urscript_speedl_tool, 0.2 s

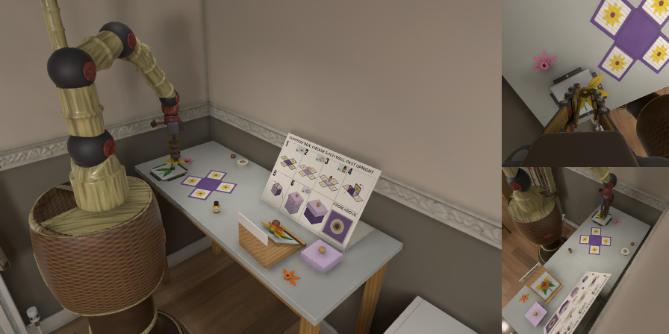R -346 721 1423, 0 100 -2, 29 -2 -96, 20. Base. Camera 813, 0 48 88, 100 -1 0

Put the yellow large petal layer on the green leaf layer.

speedl(in_tool([-0.057, -0.098, 0.035, 0.00, 0.00, 0.32]), a=5)
rq_move(225)
set_base([0.000, 0.000, 0.00])
